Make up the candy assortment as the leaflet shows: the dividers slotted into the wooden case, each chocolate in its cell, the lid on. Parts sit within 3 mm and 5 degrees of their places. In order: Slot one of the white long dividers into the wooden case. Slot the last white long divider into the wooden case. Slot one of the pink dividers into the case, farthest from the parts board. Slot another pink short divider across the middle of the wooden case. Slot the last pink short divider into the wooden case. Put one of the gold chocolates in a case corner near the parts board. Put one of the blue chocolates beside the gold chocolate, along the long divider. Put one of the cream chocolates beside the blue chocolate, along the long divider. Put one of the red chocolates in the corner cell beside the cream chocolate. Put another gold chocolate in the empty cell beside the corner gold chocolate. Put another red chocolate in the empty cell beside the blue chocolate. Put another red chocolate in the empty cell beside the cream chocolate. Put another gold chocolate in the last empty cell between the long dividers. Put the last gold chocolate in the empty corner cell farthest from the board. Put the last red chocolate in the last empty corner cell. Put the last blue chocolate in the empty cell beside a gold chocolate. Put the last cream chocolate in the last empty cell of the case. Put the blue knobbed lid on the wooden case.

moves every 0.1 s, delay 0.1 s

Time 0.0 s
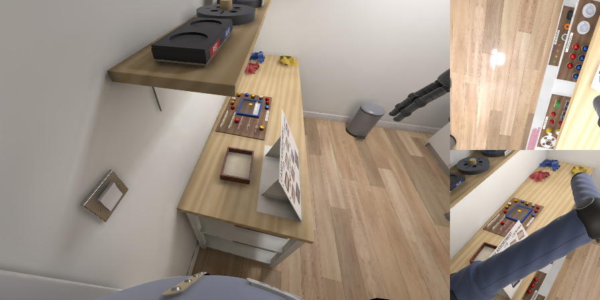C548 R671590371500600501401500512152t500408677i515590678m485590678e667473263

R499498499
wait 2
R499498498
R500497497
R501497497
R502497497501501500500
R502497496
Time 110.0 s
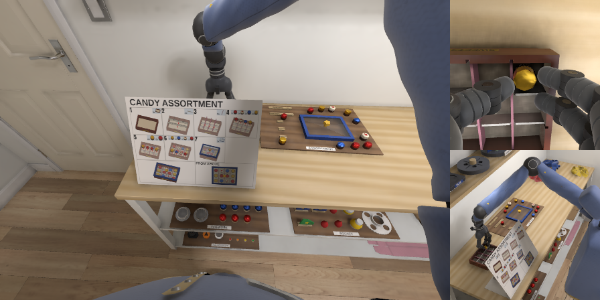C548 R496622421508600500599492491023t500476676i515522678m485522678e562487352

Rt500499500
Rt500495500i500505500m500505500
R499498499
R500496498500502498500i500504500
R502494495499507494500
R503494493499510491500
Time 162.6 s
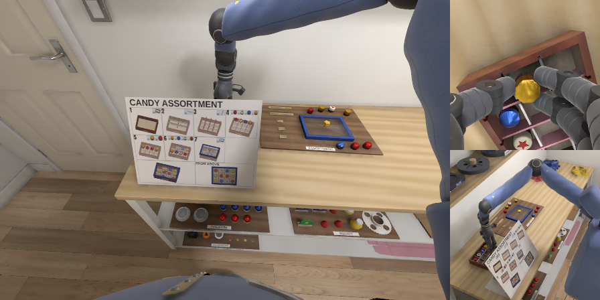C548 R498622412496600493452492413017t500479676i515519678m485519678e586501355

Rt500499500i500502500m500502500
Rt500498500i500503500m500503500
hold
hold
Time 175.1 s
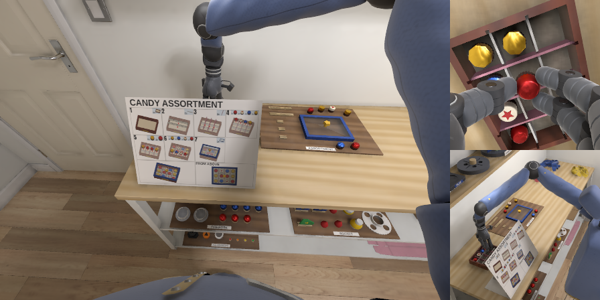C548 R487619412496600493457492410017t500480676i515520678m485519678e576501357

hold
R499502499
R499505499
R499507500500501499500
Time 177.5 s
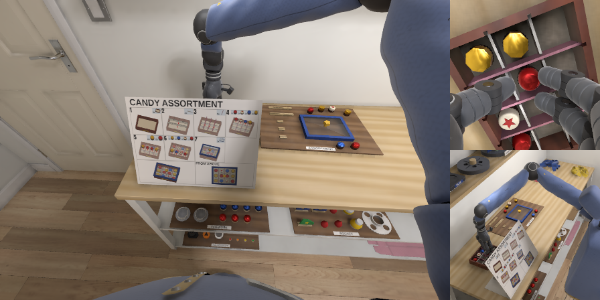C548 R487623413497600493456493410022t500478677i515523678m485522678e575502358

Rt500499500
Rt500499500
hold
R499494499t500495500i500505500m500504500
R500486499
R509481497
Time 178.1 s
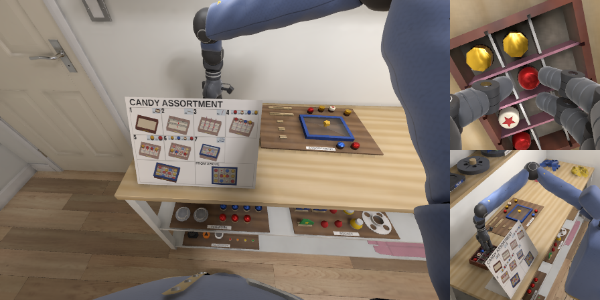C548 R487621413497600493456493410028t500474677i515524678m485524678e575502357

R523482493500502500500m500502500
R539488489500503500500
R551495487500503500500e548496488
R557498486499504500500e551497485
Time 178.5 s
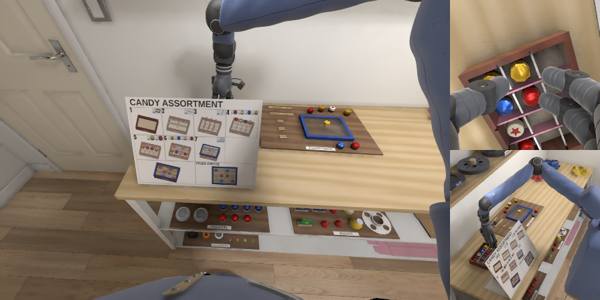C548 R501615410497600494454493412033t500472677i515527678m485527678e586498354

R557498485499504500500e551499483
R557499485500504500500e550499480
R557499485500504499500
R558499485499504499500
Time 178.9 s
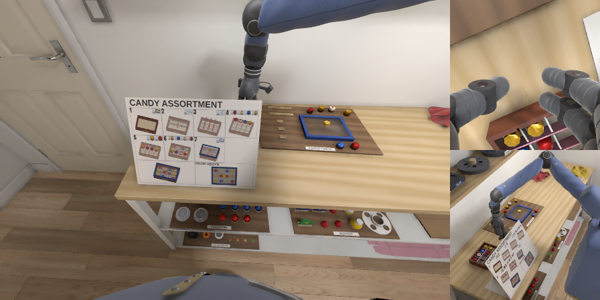C548 R526616403496600494448493415033t500472677i515527678m485527678e609496345

R558498485499503500500
R557498485500503500500e544502473
R558499485500504499500e541501472
R557498485499504499500e539503472
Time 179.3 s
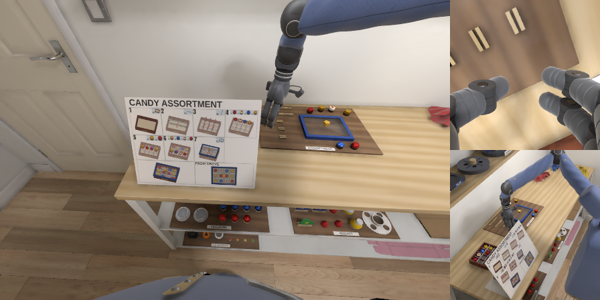C548 R551615397495600494444493418033t500472677i515527678m485527678e631496333

R557498486499504499500e539504470
R557499485500504499500e538506468
R558499485500504499500e537507467
R558498485500504499500e535507466
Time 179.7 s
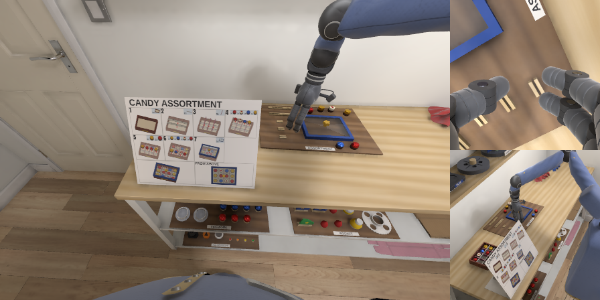C548 R577615391495600494439493421033t500472677i515527678m485527678e648498319

R557498485500503499500e532507466
R557498486500503499500e530508466
R558499485499504499500e528509467
R557499485499504499500e526509467
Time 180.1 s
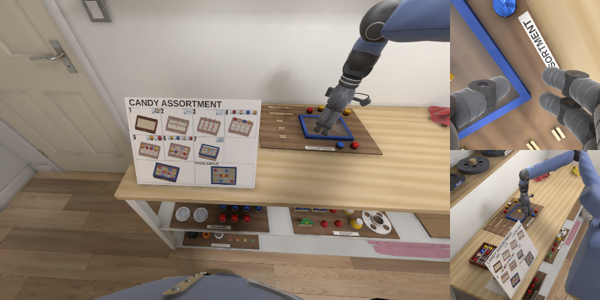C548 R603615384495600495435493425033t500472677i515527678m485527678e663501303

R557498485500504499500e525510466
R553499486500504499500e521511470
R545501488500503499500e516510476
R533505491500502499500e511510485
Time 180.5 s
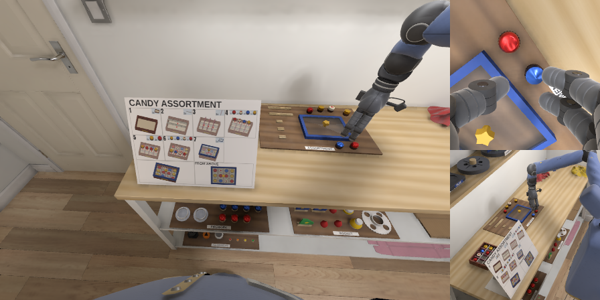C548 R627616378494600495430492429033t500472677i515527678m485527678e674505288

R521508495500502499500e507509492
R511509497
R504507498
R500503499
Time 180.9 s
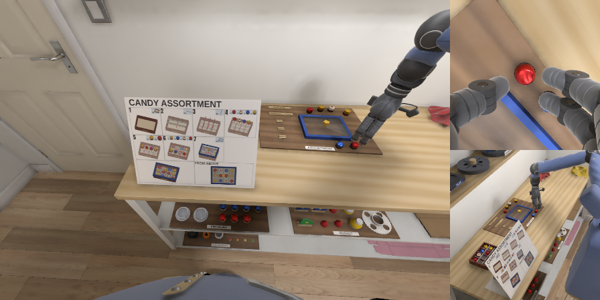C548 R636620376494600495429492430033t500472677i515527678m485527678e678508282

hold
hold
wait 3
R498498500
hold
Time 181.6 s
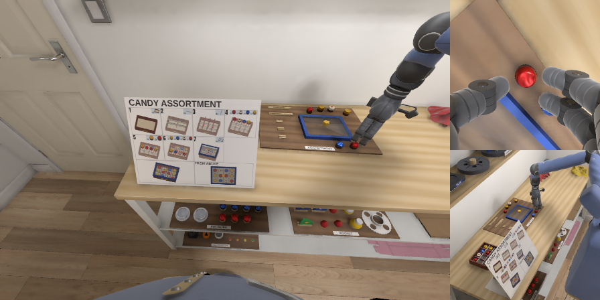C548 R636620376495600495429493430033t500472677i515527678m485527678e678508282

hold
hold
R499504499
R499510498
R499512499
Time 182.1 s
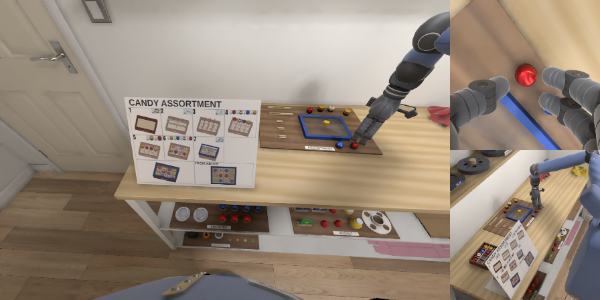C548 R635621377495600495429493430033t500472677i515527678m485527678e678509283

R499512499
R499510499
R499507499
R499503499
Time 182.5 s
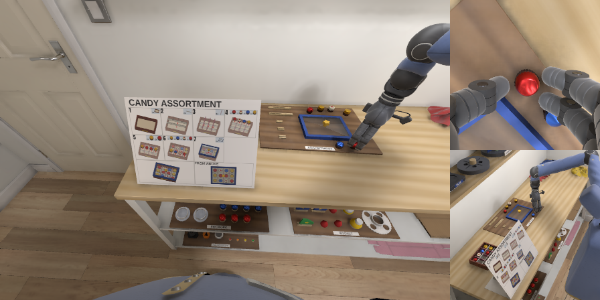C548 R635627376495600495429493430033t500472677i515527678m485527678e678512283

R499500499
R499499499
hold
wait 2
Rt500505500i500495500m500495500
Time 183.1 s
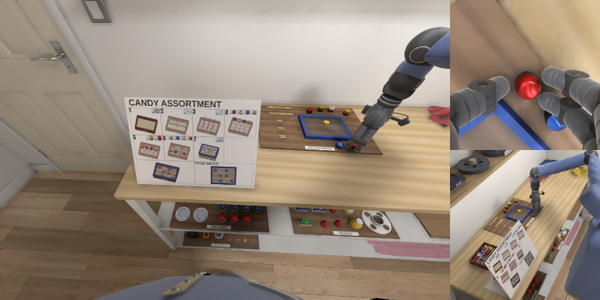C548 R635629376495600495429493430033t500472677i515527678m485527678e679512284

hold
Rt500505500m500495500
Rt500505500i500495500m500495500
Rt500505500i500495500m500495500
Rt500502500m500495500
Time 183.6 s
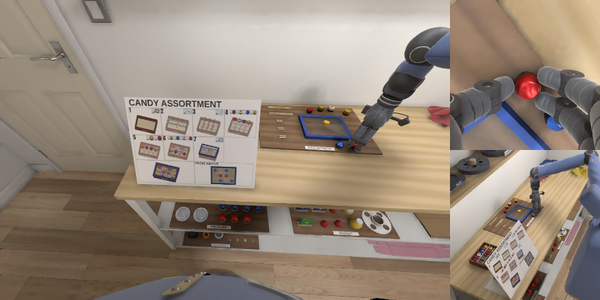C548 R635628376495600495429493430021t500478677i515521678m485521678e679512284

Rt500503499i500499499m500498499
Rt500506497i500497498m500496498
Rt500509496i500495498m500494497
Rt500509497i500494498
R499493499
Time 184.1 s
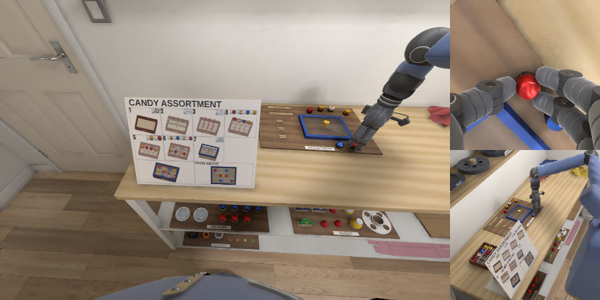C548 R635629376495600495429493430018t500480676i515521678m485520678e679512284

R499484499i500494498m500494498e499494498
R494475500e497489499
R487468502500499500500e494487503
R473470506500498500500e489486512
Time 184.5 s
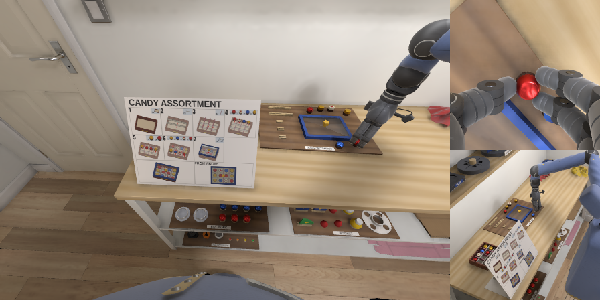C548 R635623376495600495429493430017t500480676i515520678m485520678e678509283

R455479510499498500500e483486524
R443489513500497500500e478488533
R439496513500496500500e476490535
R439498513500497501500e475493536
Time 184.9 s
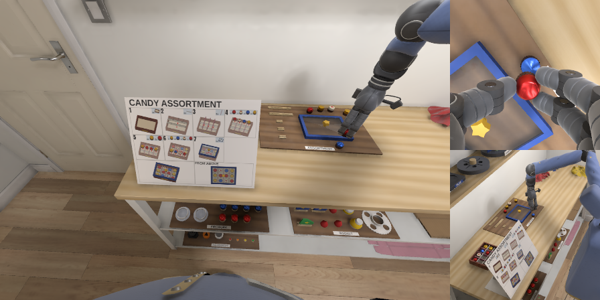C548 R618614381495600495431493428017t500480676i515520678m485520678e671503292

R440498513500497501500e474496536
R439499512500497501500e471495536
R439500512500497501500
R439498513500497501500
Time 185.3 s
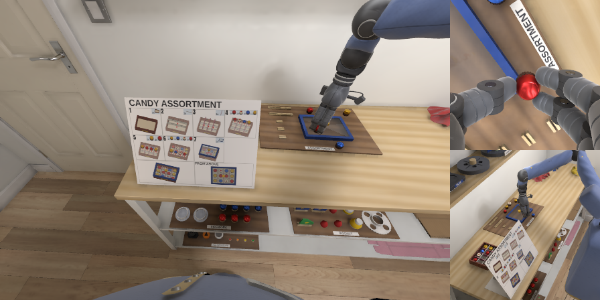C548 R592614386495600494435492424017t500480676i515520678m485520678e659498308

R439498513501497501500e466498535
R439499513501497500500e463497534
R440499512500497500500e461499534
R439499512500497501500e460500532
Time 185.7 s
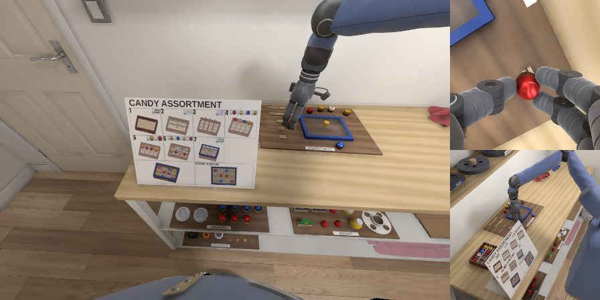C548 R565614393496600494439493421017t500480676i515520677m485520678e643496324

R439498513501496501500e459501530
R440499513501497501500e458503529
R440498513500497501500e455503528
R440498512500497500500e453503527
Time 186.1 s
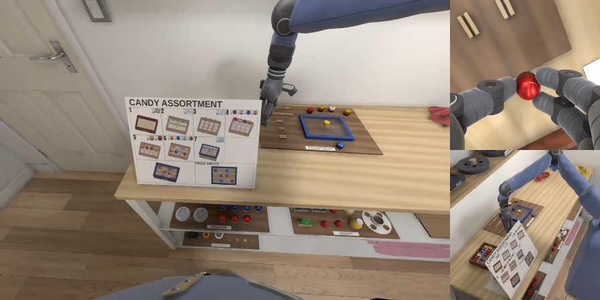C548 R539614399496600494443492418017t500480676i515520678m485520678e623495337

R439499512501497500500e452504525
R439499513501497501500e450504523
R440499513500497501500e449505520
R440499512500497501500
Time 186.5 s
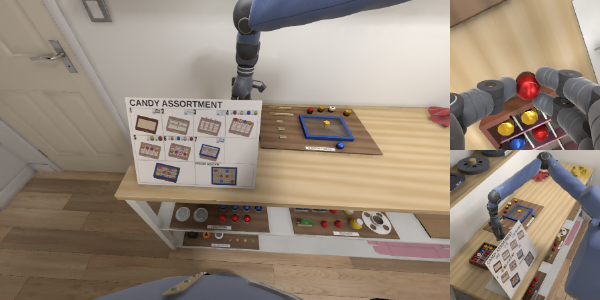C548 R513614405496600493446492416017t500480676i515520677m485520678e601496348

R439499512501496500500
R444499512501497500500
R453501509501498500500
R465504507501498501500e467507507
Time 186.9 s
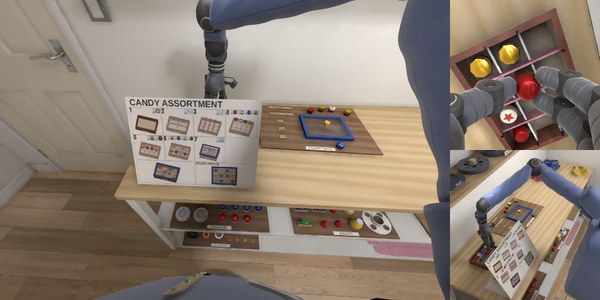C548 R488614410496600492451492413017t500480676i515520677m485520678e578498355

R476508504
R487509502
R494507500501499500500
R498503500
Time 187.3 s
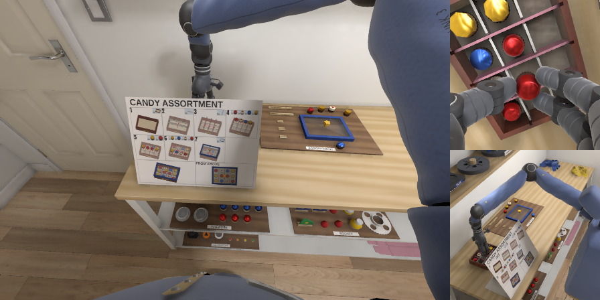C548 R477617413496600493452492412017t500480676i515520678m485520678e567501358

hold
hold
hold
hold
hold
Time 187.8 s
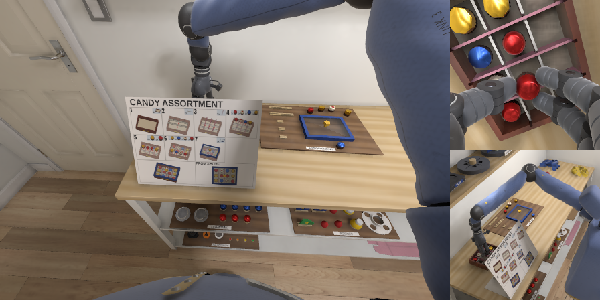C548 R476618413496600493453492412017t500480676i515520677m485520678e566501358

R500500499
hold
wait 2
R499502499
R499505499
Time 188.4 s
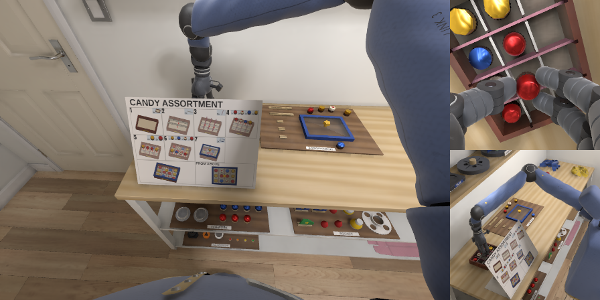C548 R477619413496600494453492412017t500480676i515520677m485520678e567501358

R499507499
R499506499
R499504499
R499502499
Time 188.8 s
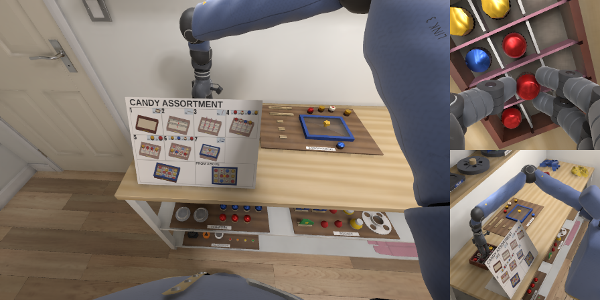C548 R476622413496600493453492412017t500480676i515520677m485520678e567503359

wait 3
Rt500504498i500497499m500497499
Rt500499500i500499500m500499500
Rt500498500i500502500m500502500
Rt500498500i500503500m500503500
hold
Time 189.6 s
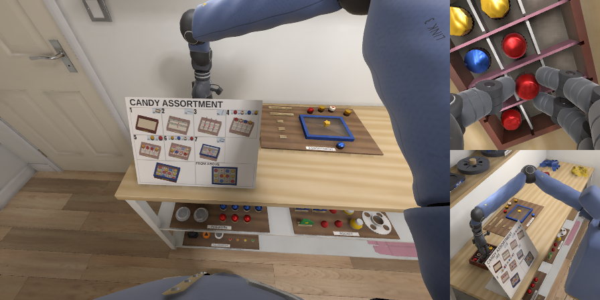C548 R476622413496600493453492412020t500478677i515521678m485520678e567504359

Rm500501500
Rt500499500i500499500
Ri500499500
Rt500499500
Ri500500501
hold
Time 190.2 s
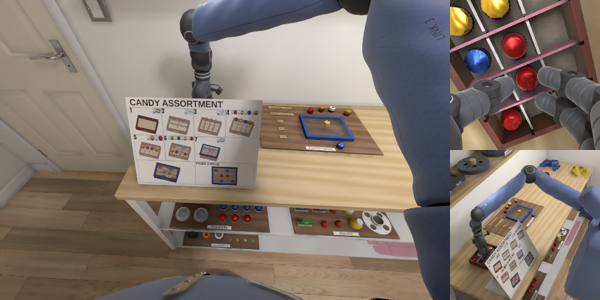C548 R476622413496600493453492412024t500476677i515522678m485522678e567504359

R500498497498498501500t500496500i500505500m500505500
R502495492495493502500i500504500
R504493489492490503500
R504492487491489504500
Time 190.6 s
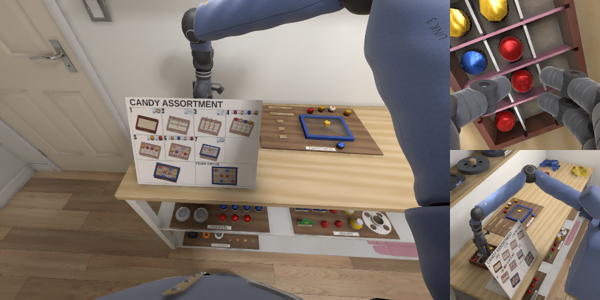C548 R477621411495599488460487409031t500473677i515526678m485526678e568504359

R502496490493491503500t500499500i500501500
R500501495
R498504497
R497503497
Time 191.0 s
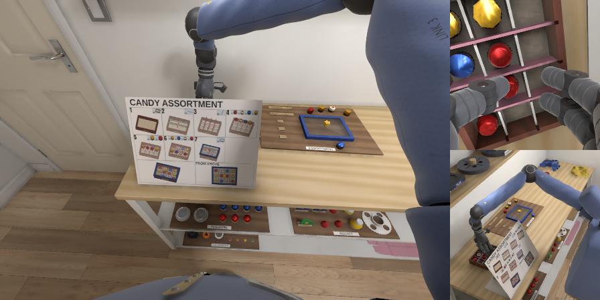C548 R478621408493598480469479407033t500472677i515527678m485527678e568504359

R496500497
R496499498
R497499498
hold
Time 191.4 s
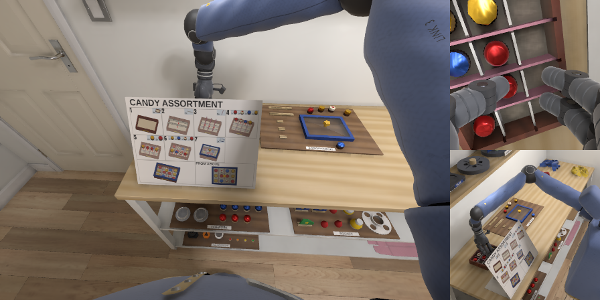C548 R477622407493598480469479407033t500472677i515527678m485527678e568504359

R500496499
R501491500
R501490501
R500494500
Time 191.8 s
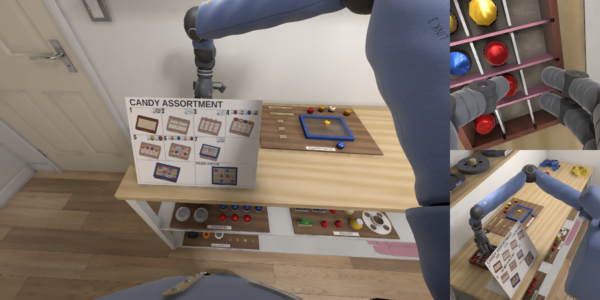C548 R478619407493598480469479407033t500472677i515527678m485527678e568503359

hold
hold
R504493500500501500500
R512488501500502500500
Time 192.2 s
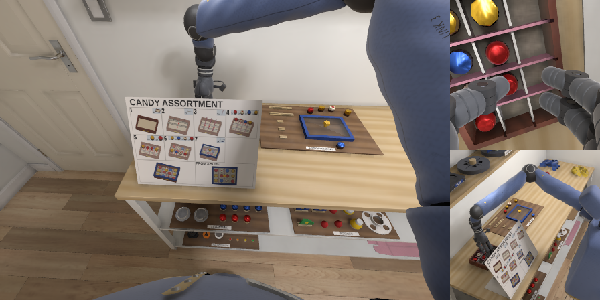C548 R478619407493598480469479407033t500472677i515527678m485527678e568503359

R525489503501504500500e518493496
R537494504501506499500
R547497506501507499500
R554499508501508499500
